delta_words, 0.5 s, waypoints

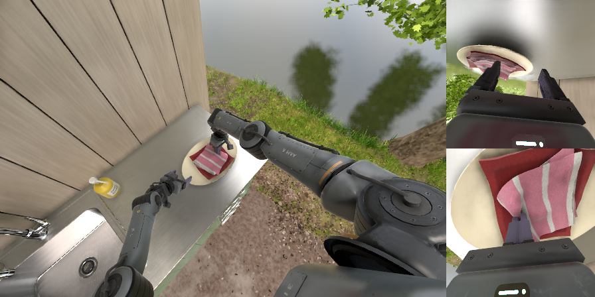R -32 877 490, -12 98 -13, -68 -18 -71, 4. L -209 845 325, 26 71 66, -93 0 36, 81. Base. Camera 916, 0 87 50, 100 0 0

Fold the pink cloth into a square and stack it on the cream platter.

R left 10 up 38 near 15 tipaway 0 open 3 L right 0 tipaway 0 B500499500
